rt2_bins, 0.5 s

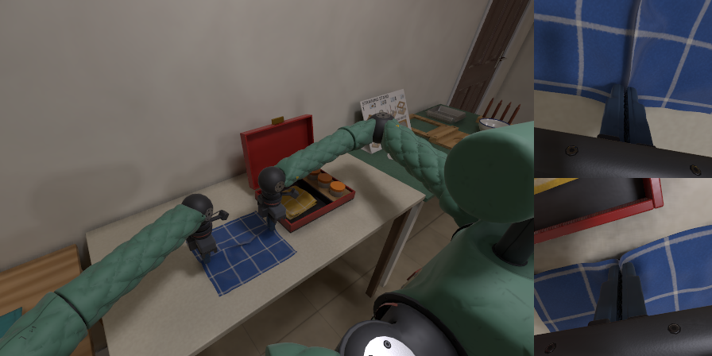R 606 54 830, 0 -1 -100, -100 4 0, 2. L 610 306 830, 0 0 -100, -100 4 0, 2. Base. Camera 57 457 1531, 67 -47 -58, -57 -82 1

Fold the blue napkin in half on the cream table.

0 125 137 202 128 128 132 252 125 134 202 127 127 132 255 128 128 128
